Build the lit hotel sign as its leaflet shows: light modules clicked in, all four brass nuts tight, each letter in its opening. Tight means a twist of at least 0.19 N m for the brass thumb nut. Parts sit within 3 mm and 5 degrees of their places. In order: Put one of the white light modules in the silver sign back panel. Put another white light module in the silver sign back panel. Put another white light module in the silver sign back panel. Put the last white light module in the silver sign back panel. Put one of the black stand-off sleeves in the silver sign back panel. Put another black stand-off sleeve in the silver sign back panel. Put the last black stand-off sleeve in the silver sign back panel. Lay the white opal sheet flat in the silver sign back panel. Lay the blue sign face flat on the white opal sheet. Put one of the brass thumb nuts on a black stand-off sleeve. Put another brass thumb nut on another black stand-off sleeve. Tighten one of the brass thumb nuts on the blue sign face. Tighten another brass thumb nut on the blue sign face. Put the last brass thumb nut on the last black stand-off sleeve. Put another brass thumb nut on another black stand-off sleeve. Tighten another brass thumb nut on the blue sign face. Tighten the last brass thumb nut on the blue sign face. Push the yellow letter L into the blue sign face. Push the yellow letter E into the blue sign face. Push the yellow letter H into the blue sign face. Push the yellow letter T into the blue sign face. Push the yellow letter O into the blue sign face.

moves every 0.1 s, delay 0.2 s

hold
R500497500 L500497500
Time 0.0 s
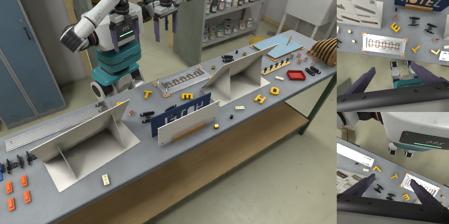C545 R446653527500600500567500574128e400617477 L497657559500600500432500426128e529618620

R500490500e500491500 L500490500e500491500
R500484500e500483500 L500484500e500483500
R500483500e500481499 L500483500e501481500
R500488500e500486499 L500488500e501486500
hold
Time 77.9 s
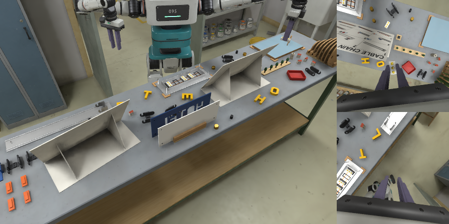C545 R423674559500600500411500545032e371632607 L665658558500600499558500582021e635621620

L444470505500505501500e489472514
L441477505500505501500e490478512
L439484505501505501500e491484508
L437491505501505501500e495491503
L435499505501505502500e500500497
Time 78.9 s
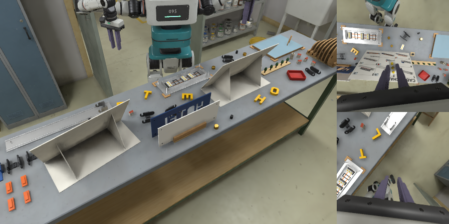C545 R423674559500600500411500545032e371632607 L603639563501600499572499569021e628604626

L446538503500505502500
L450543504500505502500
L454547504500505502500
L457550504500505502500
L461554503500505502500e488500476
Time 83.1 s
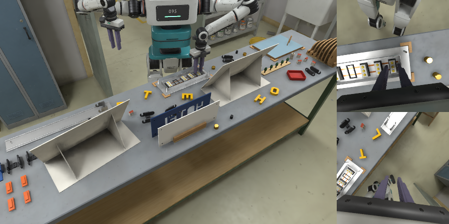C545 R423674559500600500411500545032e371632607 L548723569500600500585500552032e614623586

L474473476501524499500
L467482470500530499500
L465490468500533500500e466499477
L465494468500535501500
L465497468500536501500
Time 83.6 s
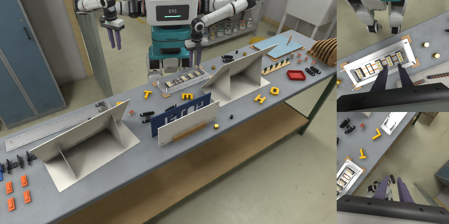C545 R423674559500600500411500545032e371632607 L539707560500600500597500523036e607617582

L465498468499537500500
L465499468499537500500
L465500467499535501500
L465501467499533501500
L468501470499529500500
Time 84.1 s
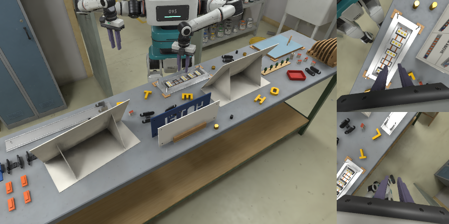C545 R423674559500600500411500545032e371632607 L520705542501600501590500456036e587622570

L472501474499523500500
L478501479499517501500
L483501484499511501500
L491500490499506500500
hold
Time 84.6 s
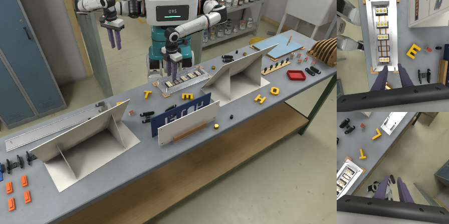C545 R423674559500600500411500545032e371632607 L503706528500600501559501419036e568629565

hold
hold
B500500502
B500500507
B500500516
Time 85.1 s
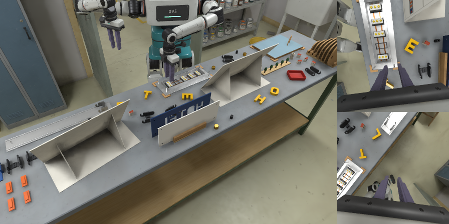C545 R423674559500600500411500545032e371632607 L501706525500600500555500416036e564630565

B500500525
L501500500 B500500533
R501500499 B500500541
B500500549
L501500500 B500500555
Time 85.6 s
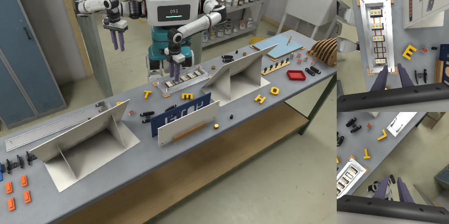C545 R430674553500600500408500538032e375632598 L510706525500600500560500420036e570630569

B500500561
B500500567
B500500571
R501500500 B500500575
L500500500500499500500 B500500578
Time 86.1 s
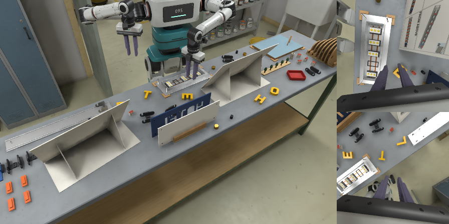C545 R452674539500600500402500518032e389632571 L536706530500600500576500435036e586630586

B500500581
B500500582
L501500501 B500500582
B500500581
L500500500 B500500580
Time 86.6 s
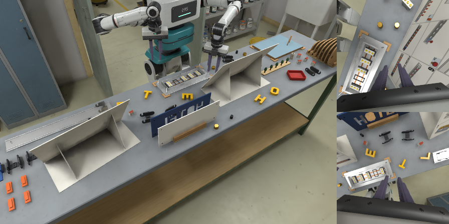C545 R487675529500600500401500488032e417632541 L570706545500600500592500462036e601630613

B500500577
B500500574
B500500570
B500500565
B500500559
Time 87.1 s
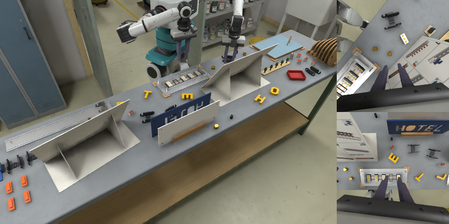C545 R523675529500600500409500459032e452632520 L598706569500600500600500490036e607630643

B500500553
B500500546
R499500500 B500500539
L499500499 B500500531
B500500522
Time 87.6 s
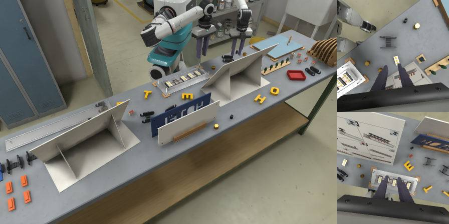C545 R548674536500600500420500440032e481632512 L612706591500600500599500512036e605630666

L499500499500501500500 B500500514
R499500499
hold
hold
hold
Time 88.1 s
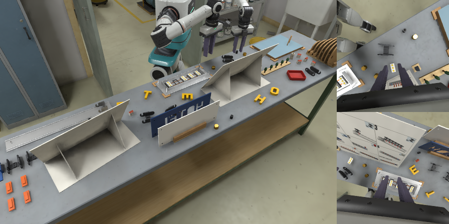C545 R556674540500600500425500434032e491632511 L616706600500600500598500519036e604630673

hold
R506495493499500498500 L500502493500499500500
R512488485499500495500 L501506485500498500500
R517483478499500493500 L501512481500497500500
R521479473498500492500 L501516481500496499500
